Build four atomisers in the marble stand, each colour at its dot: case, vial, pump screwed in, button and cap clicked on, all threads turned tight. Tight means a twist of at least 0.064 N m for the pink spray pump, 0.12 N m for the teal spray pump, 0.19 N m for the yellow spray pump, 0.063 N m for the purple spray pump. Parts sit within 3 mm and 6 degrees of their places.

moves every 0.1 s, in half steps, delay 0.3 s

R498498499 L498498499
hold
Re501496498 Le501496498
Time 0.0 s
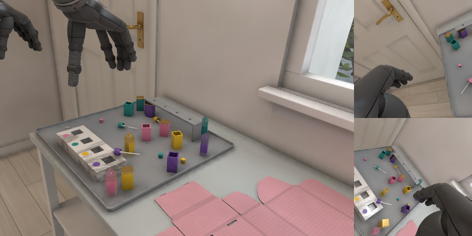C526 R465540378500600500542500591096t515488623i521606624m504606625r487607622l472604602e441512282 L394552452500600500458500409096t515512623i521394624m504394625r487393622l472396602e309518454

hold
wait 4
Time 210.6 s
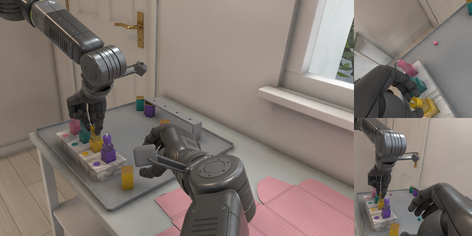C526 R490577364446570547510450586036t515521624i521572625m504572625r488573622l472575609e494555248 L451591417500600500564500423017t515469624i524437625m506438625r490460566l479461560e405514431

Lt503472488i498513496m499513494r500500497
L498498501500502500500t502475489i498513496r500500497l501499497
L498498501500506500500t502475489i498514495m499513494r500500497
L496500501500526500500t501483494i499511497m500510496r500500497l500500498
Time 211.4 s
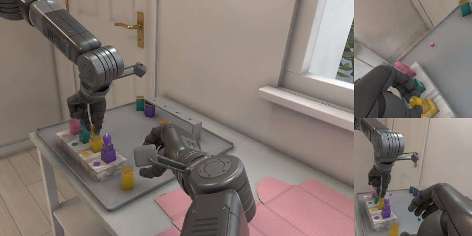C526 R490577364446570547510450586036t515521624i521572625m504572625r488573622l472575609e494555248 L451591417500600500555500417010t516465623i524439625m505440624r490460560l479460555e405513432

L496500501500616500500t501485495
L498498501500618500500t501481493i498508497m500509496r500499499l500499499e417490545
L498498499500618500500i498510497
L498498499500618500500t501480493i498511497m500510496r499498499e399508547
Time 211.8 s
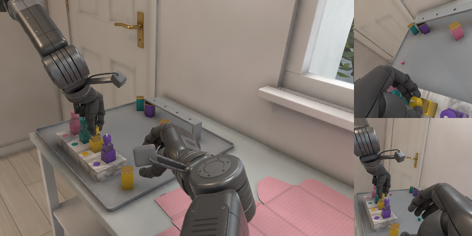C526 R490577364446570547510450586036t515521624i521572625m504572625r488573622l472575609e495555248 L451592417500600500489500401011t515466623i524439625m506440625r490459557l478459552e396510437

L496498501499618498500
L496498501498610499500e405514533
L496498501498598499500t500483494i498509497m500508497e427506519
L498498501498586501500t500486495i499507497m500507497e459484501
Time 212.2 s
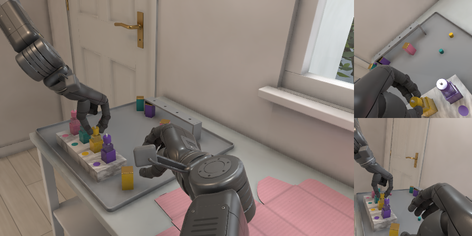C526 R490577364446570547510450586036t515521624i521572625m504572625r488573622l472575609e494555248 L451592417499600500422500437011t516466624i524439625m506440625r490458556l478458551e379509446

L498498501498576501500t500488497i499506498m500506498
L500496500500568500500t500490497m499505498
L501498502499562498500i499505498e486534516
L501498502499560498500e478572533
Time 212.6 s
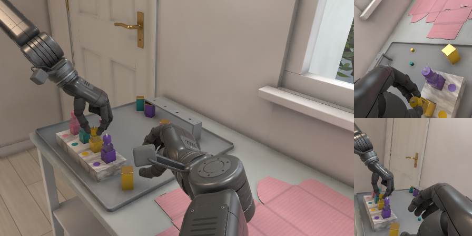C526 R490577364446570546510450586036t515521624i521572625m504572625r488573622l472575609e494555248 L451592417499600500400499496011t516466624i524439625m507440625r490457556l478458551e365510450

Re499500498 L498500501499566498500t500491497m500504498e482610540
L496498499500576500500t499492498i499504499e495622535
L496498499500582500500e514610521
L496498501500594500500t500490497i499505499
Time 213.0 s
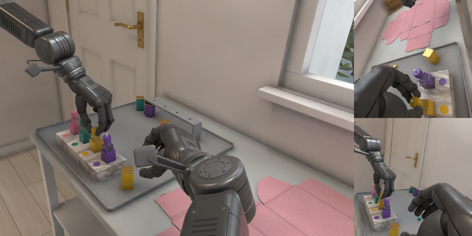C526 R490577364446570547510450586036t515521624i521572625m504572625r488573622l472575609e494555248 L451592417500600500407500536012t516466624i524439625m506440625r490457556l478458551e362514452

L498498501500608500500t500488496i499506498
L499498498499610498500t500489496
L499498498498602499500e584522482
L498498499500572500500t499490497
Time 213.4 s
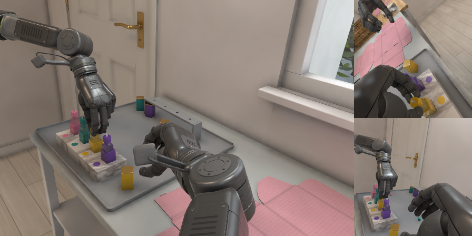C526 R490577365446570547510450586036t515521624i521572625m504572625r488573622l472575609e494555248 L451592417499600500441499581012t515467624i523439625m506440624r490457556l478458551e363534457

L498498499500542500500t499491498i500504499m500504499
L496496499502516499500t500496499i500502499m500502499
Lt501500500i500499500m500499500
L496498501t500501500
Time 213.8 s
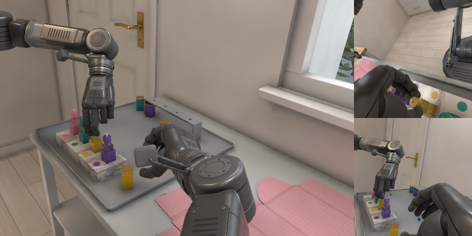C526 R490578364446570546510450586036t515521624i521572625m504572625r488573622l472575609e494555248 L451592417500600500496500600012t515467624i523439625m506440625r490457556l478458551e378540454

Lt500502500i500498500m500498500
Lt500502500i500498500m500498500
Lt500503500i500497500m500497500
L498498501i500499500
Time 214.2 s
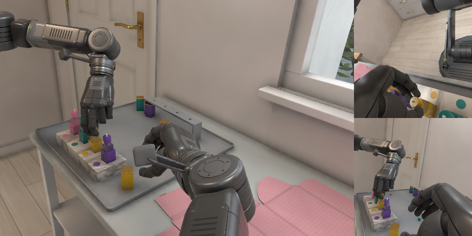C526 R490577364446570547510450586036t515521624i521572625m504572625r488573622l472575609e494555248 L451592417500600500500500600015t516468624i524438625m506439625r490457556l478458551e379540453

hold
hold
Lm500499500r500500501l500500501
Lt500501500i500499500r500500503l501502503
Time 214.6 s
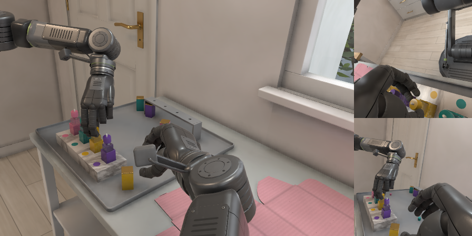C526 R490577364446570547510450586036t515521624i521572625m504572625r488573622l472575609e494555248 L451592417500600500500500600021t515471624i524435625m506436625r490457556l478458551e379540453

Lm500498500r500501503l501503504
Li500498500r500502506l501503504
Lt500501500r500501504l500501505
Lr500500504l500499503
L498498501r500500502l500499503
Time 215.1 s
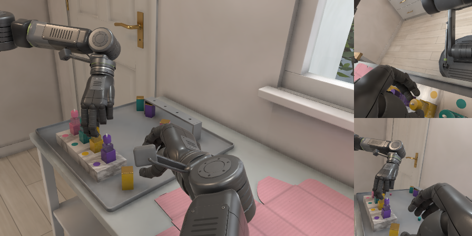C526 R490577364446570547510450586036t515521624i521572625m504572625r488573622l472575609e494555248 L451592417500600500500500600023t515472624i524435625m506434625r490458559l479461555e379540453

L501498502r500500502
hold
L501498502500494500500r500500501
L498498501500480500500m501500500r500501501
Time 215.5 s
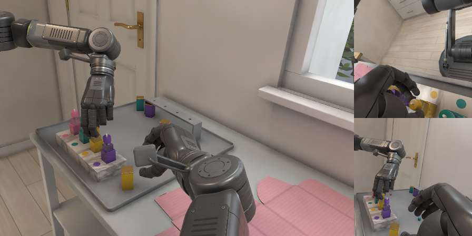C526 R490577364446570547510450586036t515521624i521572625m504572625r488573622l472575609e494555248 L451592417500600500500500600024t515473624i524433625m506434625r490459564l478461559e379540453

L498498501500450500500
L496498501500420500500e432484518
L496498501500398500500
L496496501499394498500
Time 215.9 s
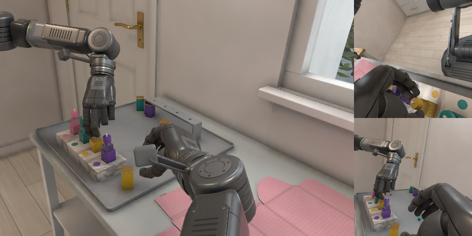C526 R490577364446570547510450586036t515521624i521572625m504572625r488573622l472575609e494555248 L452592417500600500491500600024t515473624i524433625m506434625r490460566l478461560e379540454

L498496499499402498500e439448504
L498496499499412498500
L499498498499418498500e479428489
L498498499499424498500
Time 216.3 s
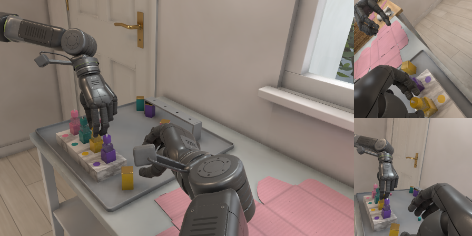C526 R490577364446570547510450586036t515521624i521572625m504572625r488573622l472575609e494555248 L451592417499600500439499580024t515473624i524433625m507434625r490460566l478461560e365536457

L498498499500428500500e502438485
L498498499500428500500
L498498501500424500500
L501496502500418500500
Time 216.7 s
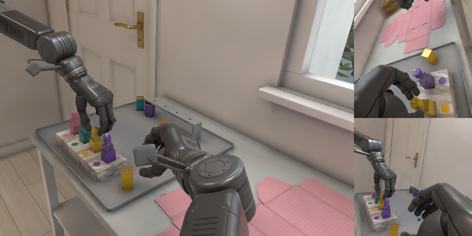C526 R490577364446570547510450586036t515521624i521572625m504572625r488573622l472575609e494555248 L451592417500600500405500531024t515473624i524433625m507434625r490460566l478461560e360523455

L500496500500410500500e553488488
L500498500500400500500
L499496498501390498500e592482472
L498500501502384499500
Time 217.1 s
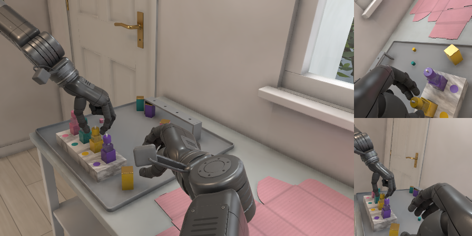C526 R490577364446570546510450586036t515521624i521572625m504572625r488573622l472575609e495555248 L451592417499600500402499481024t515473624i524433625m507434625r490460566l478461560e363518453

L498498501500382500500e611488450
L498498501500382500500
L498498499500386500500t500495500i500503500m500504500
L496500499501396502500e576514459
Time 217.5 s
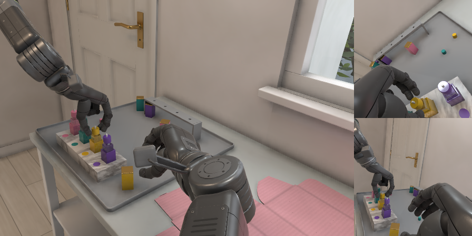C526 R490578364446570546510450586036t515521624i521572625m504572625r488573622l472575609e495555248 L452592417500600500439500421024t515473624i524433625m507434625r490460566l478461560e379516449

L498498499501416502500i500504500m500504500
L498498499501448502500t500497500i500504500m500503500
L498498499500478500500t500499500i500501500m499500500
L496498501500500500500t501490497i499503499m499504498r500500499l501500499
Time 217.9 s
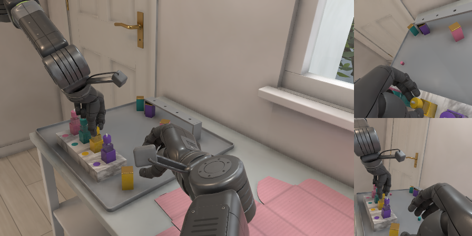C526 R490577364446570546510450586036t515521624i521572625m504572625r488573622l472575609e494555248 L452592417500600500507500400017t515469624i524436625m507437625r490460566l478461560e396516440

L496498501500522500500t502479492i499508497m499509496r500500497l501500497
L498500501500554500500t503473488i498512495m500513494
L498500501498582501500i498513495r500500497l501500497e451486527
L496498501498602501500t502475489i498514495m499513494r500500497
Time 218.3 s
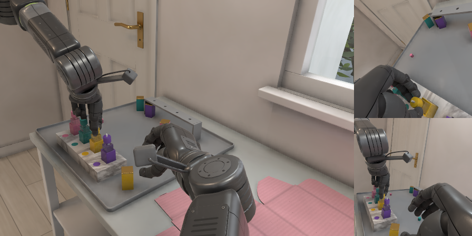C526 R490577364446570546510450586036t515521624i521572625m504572625r488573622l472575609e495555248 L452592417500600500522500402014t515467624i523438625m506438625r490460566l478461560e400517438

L496498501499612498500l501500498e410488544
L498498499499616498500r500500497l500500498
L498498499500616500500t502478491i497513496m500511495l500500498
L498498501500616500500t502480492i497512496m501510496r500499497l500500498e393516541
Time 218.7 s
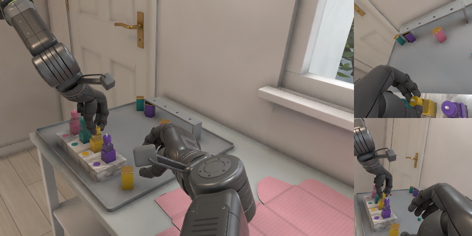C526 R490577364446570547510450586036t515521624i521572625m504572625r488573622l472575609e494555248 L452592417499600500467500406010t516464623i524439625m506440624r490460561l479461556e391515443

L496498501498610499500t501481493i498511496m501509496l500499498
L496498501498598499500t501483494m501508497e429496513
L498500501498588501500t500484494i498509497m500508497r500499499l500499499
L500498500500580500500t500484494i498508497m500507497l500499499
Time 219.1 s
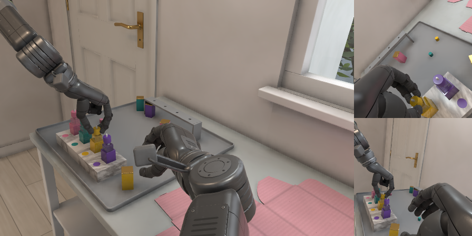C526 R490577364446570547510450586036t515521624i521572625m504572625r488573622l472575609e494555248 L452592417499600501410500456010t516464623i524438625m506440624r490460558l479461553e372517451

L500498500499574498500t500485495i498507498m500506497r500499499
L498498501499570498500r499499499l500499499e485540514
L498498501499572498500t500484494r499499499e488580524
L498500501500578500500i499508497r500499499e502610524
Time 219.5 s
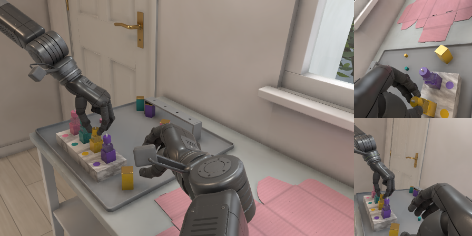C526 R490577364446570547510450586036t515521624i521572625m504572625r488573622l472575609e494555248 L451592417499600500401499511011t516465624i524439625m506440624r490459557l478459552e362516453

L498500501500586500500e519614516
L496498501500596500500t500483494i498509497m499508497r500499500e540592504
L496500499500606500500t501481493i498510497m499509497
L498498499500608500500t501480492m500509496
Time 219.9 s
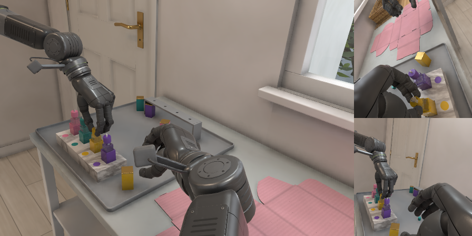C526 R490577365446570546510450586036t515521624i521572625m504572625r488573622l472575609e495556248 L452592417500600500417499556011t516465624i524439625m506440624r490458556l478458551e360529456

L499498498500602500500t501481493
L499498498498578501500t500491497i499505498m500504498e567508480
L498498499500546500500t500501500i499500500m499500500
Li500499500m499499500
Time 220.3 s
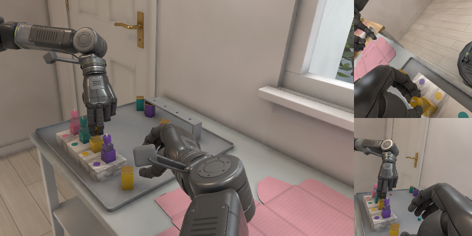C526 R490577365446570546510450586036t515521624i521572625m504572625r488573622l472575609e494555248 L451592417500600500471500596011t516465624i524439625m506440624r490457556l478458551e370543456

L496498501502500499500t500501500i500498500m500498500
L496498501500472500500t500501500i500498500m500497500
L498498501500440500500t500502500i500497500m500497500
L496498501500412500500i500498500e423486520
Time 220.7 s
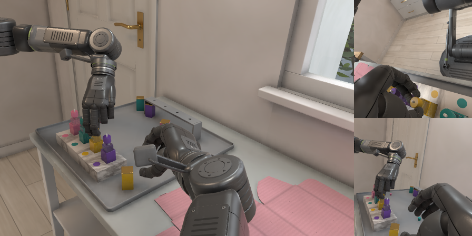C526 R490577364446570547510450586036t515521624i521572625m504572625r488573622l472575609e494555248 L452592417500600500499500600014t516468624i523438625m505440625r490457556l478458551e380544453

L496498501502396499500i500501500
L496498501499394498500i500501500
L498498499499402498500t500502500m500499500r500502502l500501502e442456507
L498498499499410498500i500498500m500498500r500503504l500501503
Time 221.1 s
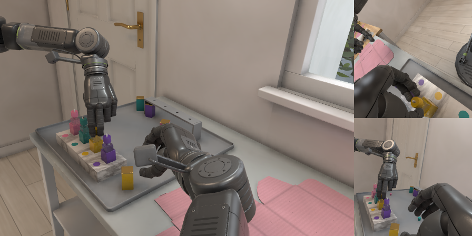C526 R490577364446570547510450586036t515521624i521572625m504572625r488573622l472575609e494555248 L452592417499600500458499591019t516470624i523435625m506436625r490457556l478458551e372543456

L499496498500416500500t499503500r500502507l501502506e480442495
L499496498499418498500l501501504e487470497
L498496499500418500500m501499501r500500504l500500503e500492500
L496502499500414500500l500500502
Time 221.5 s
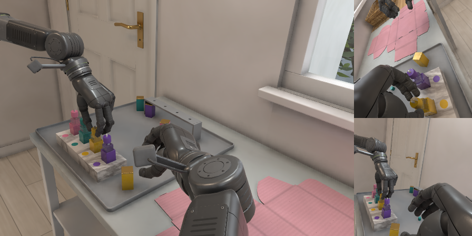C526 R490578364446570546510450586036t515521624i521572625m504572625r488573622l472575609e495555248 L451592417499600501416499554021t516471624i523435625m506435625r490459558l478459553e360535457

L501496502499410498500r500500502
L500496500499402498500r500500502
L500498500500394500500l501500501e579488485
L500498500500386500500
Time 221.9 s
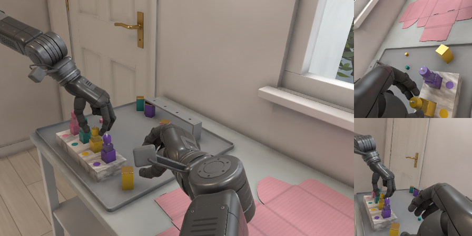C526 R490577365446570546510450586036t515521624i521572625m504572625r488573622l472575609e495555248 L451592417499600500400499496024t515473624i523434625m506433625r490460564l478460558e359532457

L500498500502384499500
L498498501502382499500l500501501e613500460
L498498499501384502500e608476449
L498498499501388502500t500496501i500503501m500506500e599446437
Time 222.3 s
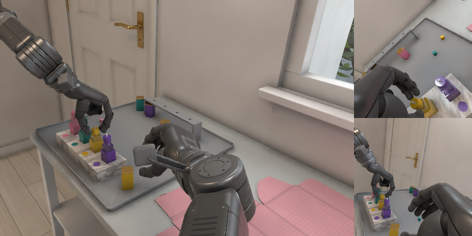C526 R490577364446570547510450586036t515521624i521572625m504572625r488573622l472575609e494555248 L451592417500600499426500432024t515473624i523434625m507433626r490460566l479460559e372530454

L498498499501396502500e581420431
L496498501501418502500t500496500i500505500m500505500e558430439
L496496501501450502500t500496499i500503499m500503499e531452461
L496498501500478500500t501488496i500507498m499506497r500500498l500499498
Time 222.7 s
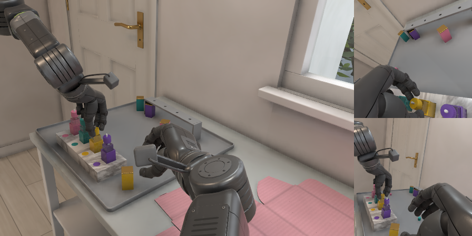C526 R490577364446570546510450586036t515521624i521572625m504572625r488573622l472575609e495555248 L452592417501600500492500400020t515471625i523435626m507436626r490460566l479461560e392526446

Lt501485496i499507498m499508497r500500497l501500497
L498498501500498500500t501485495i499507498m499508497r500500497l501499497
L498498501m500508497r500500497l501499497
Lt502487496m500507497r500500497
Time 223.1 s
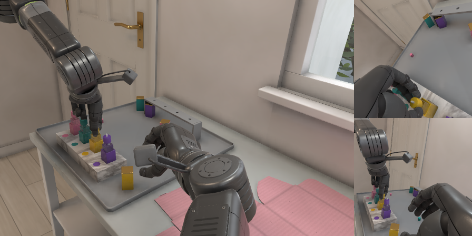C526 R490577364446570547510450586036t515521624i521572625m504572625r488573622l472575609e494555248 L452592417500600500523500403012t515467624i524440625m506440625r490460565l478461558e400516437

Lt501489496i499506498r500500497l500500498
Lt501490497i499505498m500506497r500500497l500500498
L498498499500504500500t501491498m500505498l500500498
L498498499500514500500i499504499r500499497l500499498
L498498501500542500500t501490497l500499498e480488509
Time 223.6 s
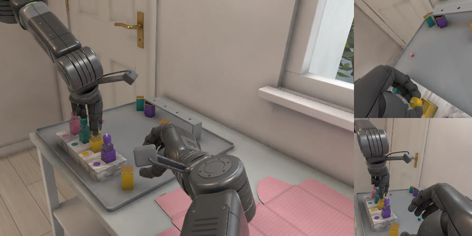C526 R490577364446570547510450586036t515521624i521572625m504572625r488573622l472575609e494555248 L452592417500600500523500403011t515466624i524440625m506440625r490460561l479460555e400516437

L497498503500570500500
L496498501500596500500t501492498i499504499r500499499l500499499
L496498501498608501500t500493498m500504499e419492544
L498498501498614499500r499499499
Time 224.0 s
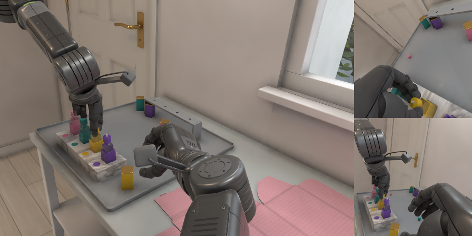C526 R490577364446570547510450586036t515521624i521572625m504572625r488573622l472575609e494555248 L452592417500600500512500401012t515467624i523440625m506440625r490459557l478459552e398516438

L498498501499614498500t499491497r499498499e398506545
L498498499499616498500m500504498
L496498499500614500500e401512532
L498498501500604500500e419504521
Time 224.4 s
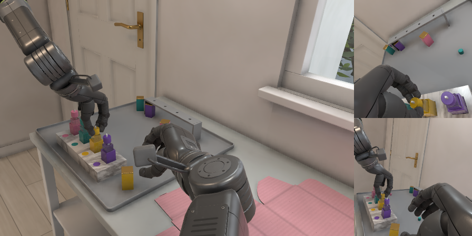C526 R490577364446570547510450586036t515521624i521572625m504572625r488573622l472575609e495555248 L452592417499600500448499415012t516467624i523440625m506440625r490458556l478458551e384514446

L498498501498590499500t499490497i500505498e446490506
L498498501498580499500t499489497m500505498
L499498502498572499500
L501496502499570498500t499492498i499504499m500504499e483532513
